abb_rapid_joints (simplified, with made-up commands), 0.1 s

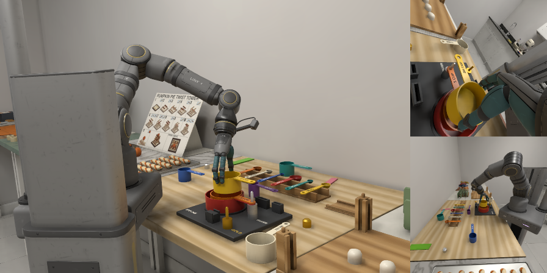R joints -3 50 -74 118 19 68 112, 142 -295 113, 2 -3 -100, -96 26 -3, 73, tips 13 -5 105, 18 81 106, 4 80 106. Torso joints 594. Base. Camera -988 -429 444, 97 16 -19, 15 -99 -6
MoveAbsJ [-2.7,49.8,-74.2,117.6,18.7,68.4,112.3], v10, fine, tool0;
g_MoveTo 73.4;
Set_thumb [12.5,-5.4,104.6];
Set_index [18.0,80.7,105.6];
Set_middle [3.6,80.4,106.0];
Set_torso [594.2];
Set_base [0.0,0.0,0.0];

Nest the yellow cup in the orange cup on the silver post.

MoveAbsJ [-2.2,49.5,-73.7,117.6,18.6,68.6,111.4], v20, fine, tool0;
g_MoveTo 58.4;
Set_thumb [12.7,8.5,106.8];
Set_index [17.1,70.5,106.5];
Set_middle [4.1,76.1,106.2];
Set_base [0.1,-0.1,0.0];
